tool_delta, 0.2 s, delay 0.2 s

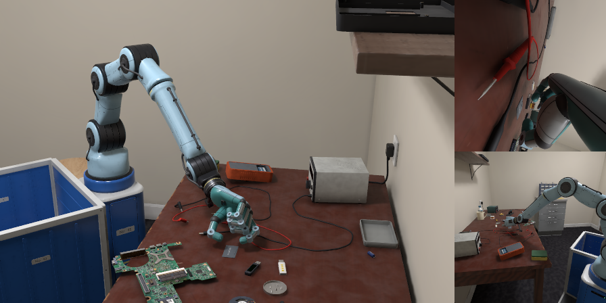R 11 742 1262, -17 47 -87, 98 0 -19, 27, tips 19 25 128, 19 87 130, 8 52 86, -11 48 75, -25 46 68. Camera 769, 0 36 93, 100 0 0

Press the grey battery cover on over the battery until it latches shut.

R495500501500502500501t500500500i500500500m499500502r500500504l500500502
